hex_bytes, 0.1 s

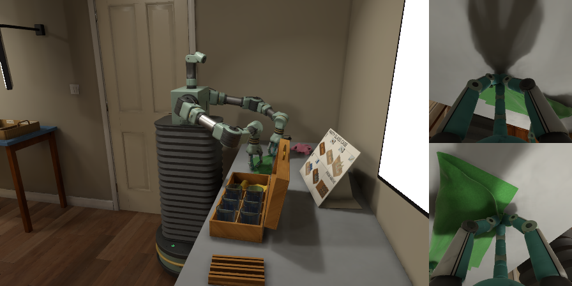R 227 653 1628, 0 100 0, -97 0 23, 2, tips 0 -9 146, 9 5 147, -7 4 147. L 382 643 1816, -16 99 4, 72 15 -68, 0, tips 0 4 146, 3 -5 147, -10 -7 145. Base. Camera 670, 0 29 96, 100 1 0

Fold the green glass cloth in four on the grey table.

8017F37E7800800800BD9800800800800800800800800800800800800800800800BBE800800800800800800800800800800800800
